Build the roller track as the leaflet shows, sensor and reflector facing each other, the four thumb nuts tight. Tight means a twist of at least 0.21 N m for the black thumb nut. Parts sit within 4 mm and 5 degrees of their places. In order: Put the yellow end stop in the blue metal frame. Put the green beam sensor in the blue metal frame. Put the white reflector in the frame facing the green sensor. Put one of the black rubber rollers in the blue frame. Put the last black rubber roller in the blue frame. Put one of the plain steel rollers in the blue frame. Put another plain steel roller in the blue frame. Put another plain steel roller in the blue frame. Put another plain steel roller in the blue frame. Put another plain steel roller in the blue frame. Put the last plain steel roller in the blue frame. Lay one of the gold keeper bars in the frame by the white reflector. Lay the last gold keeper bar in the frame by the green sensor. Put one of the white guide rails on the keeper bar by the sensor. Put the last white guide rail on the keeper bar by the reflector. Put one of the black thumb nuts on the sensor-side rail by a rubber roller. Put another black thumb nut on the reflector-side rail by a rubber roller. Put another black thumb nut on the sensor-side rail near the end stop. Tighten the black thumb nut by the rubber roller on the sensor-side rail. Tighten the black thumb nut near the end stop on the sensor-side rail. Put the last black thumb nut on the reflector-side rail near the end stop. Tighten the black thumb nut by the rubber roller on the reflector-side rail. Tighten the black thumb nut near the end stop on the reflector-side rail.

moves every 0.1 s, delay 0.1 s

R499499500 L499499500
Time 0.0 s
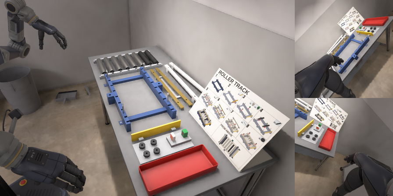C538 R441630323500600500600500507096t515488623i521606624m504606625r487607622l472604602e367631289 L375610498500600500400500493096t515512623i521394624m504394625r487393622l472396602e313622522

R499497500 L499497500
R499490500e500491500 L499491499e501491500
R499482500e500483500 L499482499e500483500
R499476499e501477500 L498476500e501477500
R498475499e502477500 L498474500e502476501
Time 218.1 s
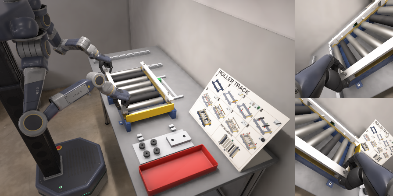C538 R466675454500600500593500537013t515527624i516566626m507545562r490543556l478542551e393635383 L430674544499600501407499463014t515474624i515434626m507455563r490457556l478458551e348646582

Rt500496500r500499504l501498506 Lm500502507r500501504l500501503
Rm500500506r500497504l500500504 L499499501m499502508l501502506
R500500500m500500506r500498504l500500503 L499499502m499501506r500501505
Ri499500500m500499505r500499505 Lm500500502l500500503
R499500500r500501503l500500502 Lm500500502r500501504l500500502
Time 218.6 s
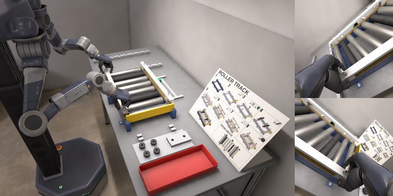C538 R466674454500600500593500537021t515522624i516572626m507544571r490540562l478540556e394635383 L430674544499600501407499463020t515478624i515428626m506457572r490459562l479461557e348646582

Rr500500502l500500502 L499500500r500500502
Rr500500501
R499492500t500493500i500507500 L499493500t500508500i500493499
R500480499 L500480501
R507478491500498500500t500494500l501499501 L504474510500499500500t500506500
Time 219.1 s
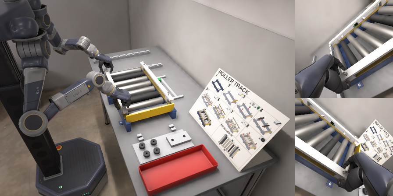C538 R467673454500600500593500537023t515520624i515574626m507543574r490540566l478540559e394635383 L430673545499600501407499463023t515480624i515426626m506457574r490460566l478461559e348646582

R518486479500495500500 L512477525500498500500i500498500e511491511
R528495469500492500500 L518483537500497500500e506487515
R532500465500492500500 L520488543500496500500e503487514
R532502464500492500500 L520490545500496500500e502488513
R532503464500492500500 L520490545500496499500e503488513
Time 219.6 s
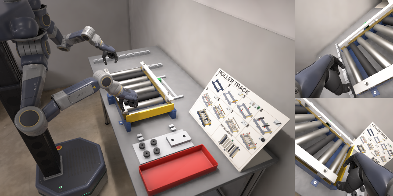C538 R478668442499600500589501546032t515514624i515579626m507543574r490540566l479539560e398626377 L437662559498600500409499459032t515486624i515421625m506457574r490460566l478461559e353641587

R532505464500492499500 L520490544500497499500e505487513
R531507464501491499500 L520490544500497499500e507486512
R530511466500492500500 L520490543500496499500e508485511
R529514468500492500500 L519490543500496499500
R524518472500493499500 L518491540500496499500
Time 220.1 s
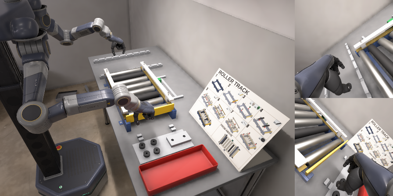C538 R498672421499600500580501560032t515514624i515579626m507543574r490540566l479539560e408620376 L449657586499600500412499452032t515486624i515421625m506457574r490460566l478461559e356632595

R519522478500495499500 L516492536500497500500
R512525485499497500500 L513493531500497500500
R506525492499498500500 L511493526
R501519497 L507495518500499499500
L502497509
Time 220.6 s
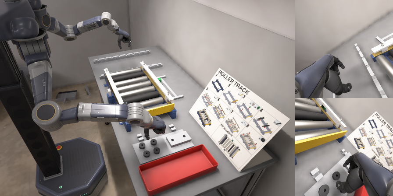C538 R506685413498600500575501566032t515514624i515579626m507543574r490540566l479539560e413624381 L457653603499600499415498448032t515486624i515421625m506457574r490460566l478461559e361627598

hold
hold
hold
hold
hold
R499499501 L499500500
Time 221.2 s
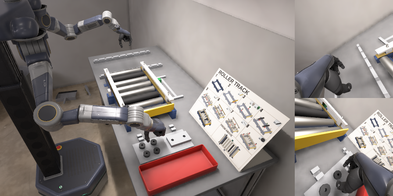C538 R506686412499600500575501566032t515514624i515579626m507543574r490540566l479539560e413625381 L458653604499600499415499448032t515486624i515421625m506457574r490460566l478461559e361627598

hold
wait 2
R499507500500500499500t500506500i500495500
R499514499e501505504
R499517499t500505500i500494500e502505505
R500516500500500499500t500504500i500493500e502506505
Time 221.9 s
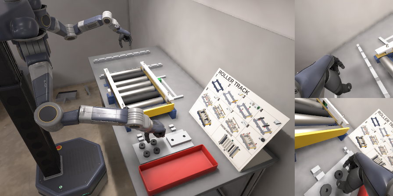C538 R506690412500600500575500566025t515519624i515575626m507543574r490540566l479539560e413626382 L458653604499600499415499448032t515486624i515421625m506457574r490460566l478461559e361626598

R499513501t500504500i500494500
R499510500t500504500i500493500
R499505500t500504500i500493500
Rt500504500i501493500
Rt500501500i501496499
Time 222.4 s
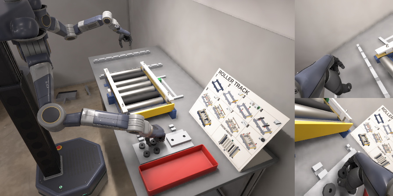C538 R506696412500600500575500566016t515524625i515566626m507543574r490540566l479539560e413629384 L458653604499600499415499448032t515486624i515421625m506457574r490460566l478461559e361627598

Rt500506499i501493498m500500499r500500499l500500499
Rt501510497i501489496m500500497r500500497l500500497
Rt501513497i501488497l501500497
R499497500m500500497r500500497l501501497
R499484501m500500497r500500497l501501497
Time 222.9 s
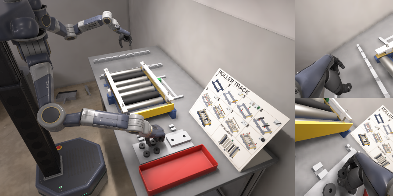C538 R506696412500600500575500566014t515524624i515564625m507543571r490540563l479539557e413629384 L458653604499600499415499448032t515486624i515421625m506457574r490460566l478461559e361627598

R499469503m500500497
R499458511m500500497r500500497l500500498e501482488
R498454521500499500500e504479489
R497458532m500500497r500501497l500500498e506481492
R496465541e511485497
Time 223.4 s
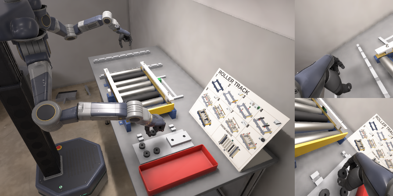C538 R506677419501600500575500567014t515524624i515564626m507543567r490540559l479540553e414620378 L458653604499600499415499448032t515486624i515421625m506457574r490460566l478461559e361627598

R495474548m500500497l500501498e515489501
R495481552500499500500i502489496m500501498r499501499e519492505
R495487554501498500500e522495509
R495491554e524496513
R495495554m500501499r500501499l500501500e526498516
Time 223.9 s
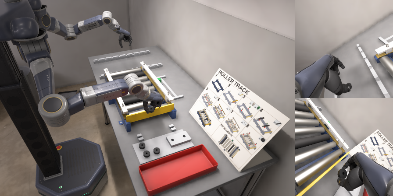C538 R503666443500600500573500568015t515524624i515564625m507544563r490542557l478541551e421616380 L458653604499600499415499448032t515486624i515421625m506457574r490460566l478461559e361627598

R495496555500499500500e528499520
R495496555e529500523
R495496554e529499526
R495497554500499500500e529499529
R495496554e528499533
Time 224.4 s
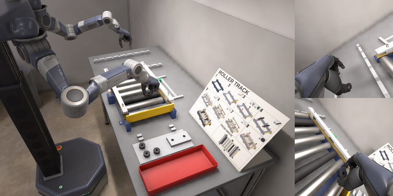C538 R501665473500600500573500569015t515524624i515564625m507545563r490542556l478542551e436615391 L458653604499600499415499448032t515486624i515421625m506457574r490460566l478461559e361627598

R495496554500499499500e527499536
R495497555e525498539
R495497554501499499500e523497541
R495496554e521496543
R495496554500499500500e518496545
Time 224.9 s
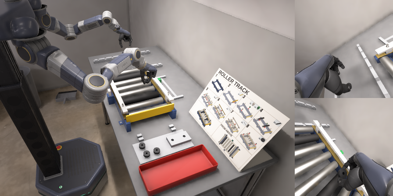C538 R498663506500600500571500570015t515524624i515564625m507545563r490542556l478542551e452613416 L458653604499600499415499448032t515486624i515421625m506457574r490460566l478461559e361627598

R495496554500499500500e515495549
R495496554e511494548
R495497554501499499500e508493550
R495496553e505492552
R495496553e500492553
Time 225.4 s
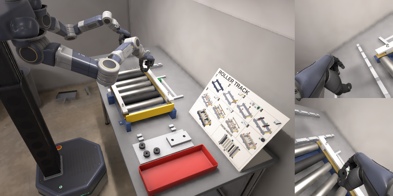C538 R495661536500600500570500572015t515524624i515564625m507545563r490542556l478542551e457609443 L458653605499600499415499448032t515486624i515421625m506457574r490460566l478461559e361627598

R495497551500499500500e496491554
R496496547
R496497541501499499500
R497499534
R498505523
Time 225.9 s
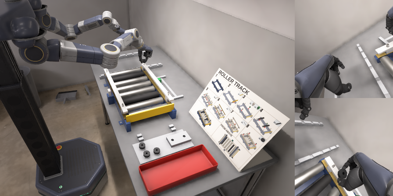C538 R493660560500600500569500572015t515524624i515564625m507545563r490542556l478542551e453606464 L458653605499600499415499448032t515486624i515421625m506457574r490460566l478461559e361627598

R499510513
R499508505
R499503500
hold
hold
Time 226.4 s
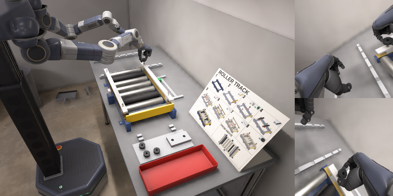C538 R492664568500600500569500573015t515524624i515564625m507545563r490542556l478542551e449606473 L458653605499600499415499448032t515486624i515421625m506457574r490460566l478461559e361627598

hold
hold
R499499497
hold
hold
hold
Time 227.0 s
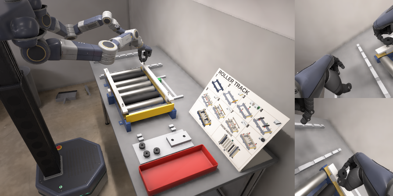C538 R492664567500600500569499573015t515524624i515564625m507545563r490542556l478542551e450606473 L458653605499600499415499448032t515486624i515421625m506457574r490460566l478461559e361627598

R499500498499500500500
R499502499499499501500
R499503500499499501500t502512497i501490498
R499504499
R499504499
R500505498
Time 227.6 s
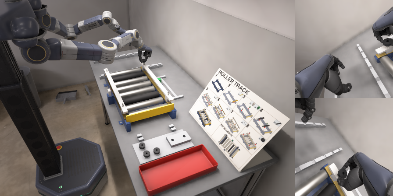C538 R492665568499600499568502573015t516525624i515565626m507545562r490542556l478542551e449607474 L458653605499600499415499448032t515486624i515421625m506457574r490460566l478461559e361627598

R499505498i502488497
R499505498
R499503498
hold
hold
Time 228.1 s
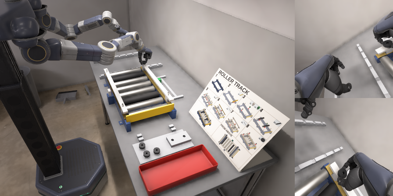C538 R492668568499600499568502573015t517525624i515565626m507545562r490542556l478542551e448608475 L458653605499600499415499448032t515486624i515421625m506457574r490460566l478461559e361627598

hold
Rt500506499i501494499
R499498499t500501500i500501500
Rt500499500i500501500
Rt500498500i500503500
Rt500497500i500504500
Rt500492500i500510500m500499503r500499502l500499501
Rt499489500i500512499m500499506r500499504l500500503
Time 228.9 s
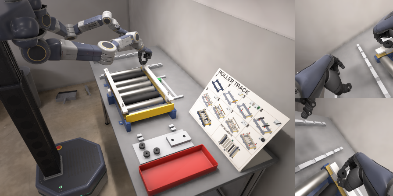C538 R492668568499600499568501573021t517521624i515569626m507545563r490542556l478542551e448608475 L458653605499600499415499448032t515486624i515421625m506457574r490460566l478461559e361627598

Rt499494500i500508499l500499504
Rm499500506r500499506l501497504
R499497497m499500506l501498504
R499487494r500499505l501499504
R500478487r500500502
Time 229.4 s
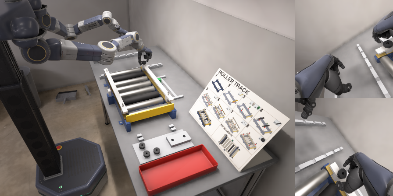C538 R492668568499600499568501573033t516514624i515579625m506544571r490540563l478539557e448608475 L458653605499600499415499448032t515486624i515421625m506457574r490460566l478461559e361627598

R502482471r500500501e515495469
R503493455500499500500e517502454
R503500446m500499501e513508447
R503503444500499501500e508510449
R503503446e503509450
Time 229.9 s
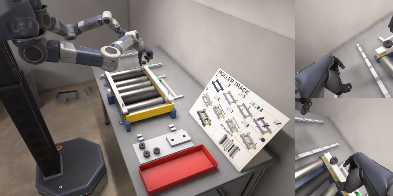C538 R494662551500600499568501574033t516514624i515579625m506544574r490540566l479539559e456608455 L458653605499600499415499448032t515486624i515421625m506457574r490460566l478461559e361627598

R503503446r500500501e498511451
R503503446500499501500e495509452
R504503446e492507454
R504503446500499500500e489506456
R504502446e486506458
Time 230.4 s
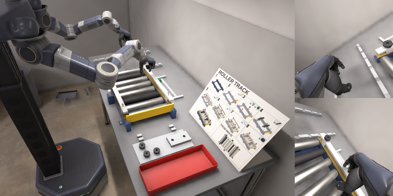C538 R497663522500600499567501574032t516514624i515579625m506543575r490540566l479539559e455613427 L458653605499600499415499448032t515486624i515421625m506457574r490460566l478461559e361627598

R503502447499499501500e484505460
R503503447499499501500e482504463
R503503447500499500500e480503464
R504502447500499500500
R504502447
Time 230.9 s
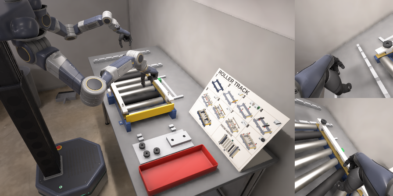C538 R500665490500600499565501576032t516514624i515579625m506543575r490540566l479539559e443616400 L458653604499600499415499448032t515486624i515421625m506457574r490460566l478461559e361627598

R504502447500499501500
R503503448e477500475
R503503448500499500500e477500478
R504502447e478500481
R504502447e479501484
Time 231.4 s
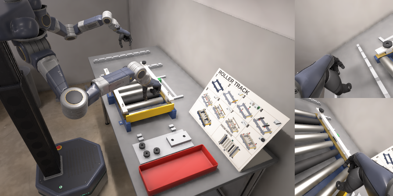C538 R503667461500600500564501577032t516514624i515579625m506543575r490540566l479539559e429617387 L458653604499600499415499448032t515486624i515421625m506457574r490460566l478461559e361627598

R504502447500499500500e481502487
R503502447e484501489
R503502448e486500491
R503503448499499500500e489499493
R504505448e491499495
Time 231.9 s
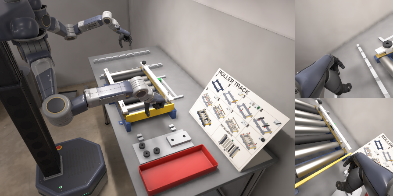C538 R505668435500600500563500577032t516514624i515579625m506543575r490540566l479539559e421618381 L458653604499600499415499448032t515486624i515421625m506457574r490460566l478461559e361627598

R504507448500499500500e495500497
R503510450e499501500
R503514453e502501502
R502520461e505503504
R501524470500499500500 L499500500
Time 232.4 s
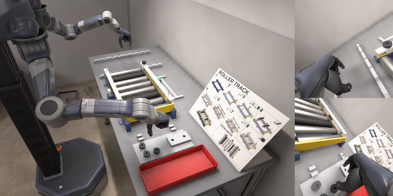C538 R508673408499600500562500578032t516514624i515579625m506543575r490540566l479539559e418618380 L458653604499600499415499448032t515486624i515421625m506457574r490460566l478461559e361626598

R500526482
R499524492
R499514497
R499504500
hold
